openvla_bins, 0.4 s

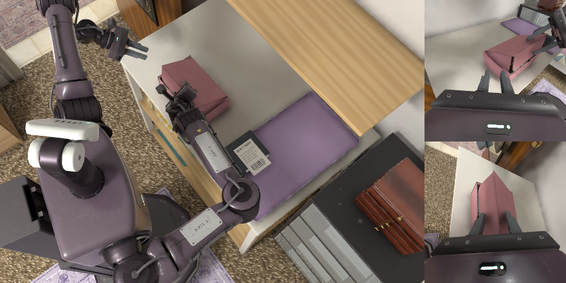R -109 -183 1342, -6 -50 86, 66 -67 -34, 45. L -248 -322 1382, 87 25 43, -8 93 -37, 22. Base. Camera 1312, 0 -37 -93

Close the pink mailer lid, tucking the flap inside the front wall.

121 138 138 137 139 124 129 122 121 129 128 131 147 52 128 128 128
